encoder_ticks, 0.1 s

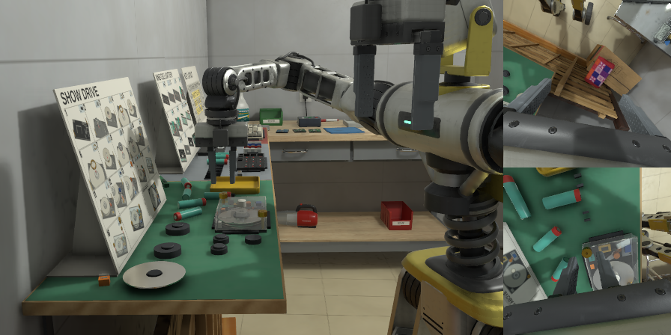R joints 129 68 -124 115 -76 87 149, 382 -313 1085, 0 0 -100, -96 28 0, 30. L joints 155 54 -114 110 -46 106 -126, 310 240 1284, 0 0 -100, 0 100 0, 110. Torso joints 477. Base. Camera 608 734 1348, -26 -94 -22, -96 27 -2
3519,2820,640,3351,1182,3043,3738,30,3809,2662,747,3298,1524,3257,617,110,477,0,0,2048

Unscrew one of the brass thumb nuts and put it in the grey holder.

3503,2820,633,3354,1169,3024,3848,30,3808,2662,747,3297,1524,3257,617,110,477,0,0,2048
